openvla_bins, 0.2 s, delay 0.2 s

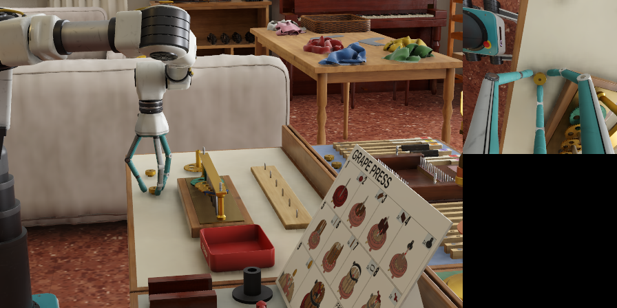R -200 89 1994, 1 96 26, 99 2 -11, 36, tips 0 -24 199, 21 12 200, -21 13 200. Camera 616, -2 -97 -26

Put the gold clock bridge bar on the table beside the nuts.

128 119 126 128 128 128 56 128 128 128 128 128 128 128 128 128
